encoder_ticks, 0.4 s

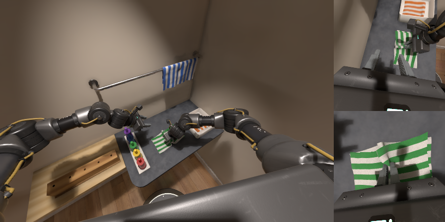R joints 55 24 -93 89 -43 -42 107, 523 -104 24, 37 18 -91, 45 -89 0, 7. L joints 68 29 -86 104 -43 -26 73, 552 27 206, 36 -55 -75, -92 -35 -18, 49. Torso joints 879. Base. Head -11 49. Camera 128 -16 772, 65 -13 -75, -20 -98 0
2675,2321,986,3058,1557,1572,3267,7,2818,2375,1069,3229,1556,1748,2874,49,879,0,0,2048,1918,2603

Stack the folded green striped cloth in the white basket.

2693,2331,1011,3100,1494,1562,3313,6,2817,2375,1069,3229,1557,1747,2873,49,879,0,0,2048,1918,2603
